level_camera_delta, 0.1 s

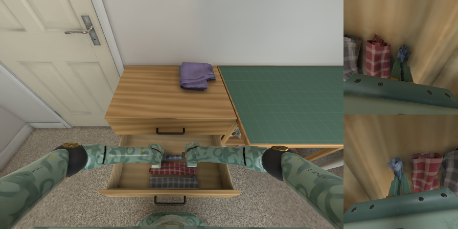R 97 740 268, 0 96 26, 0 26 -96, 5. L -78 740 262, 0 97 26, 0 -26 97, 4. Base. Head 0 52. Camera 1283, 0 78 62, 100 0 0

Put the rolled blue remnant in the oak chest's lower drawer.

R501507507500500500495 L500507507500500500496 B500500500 E500500
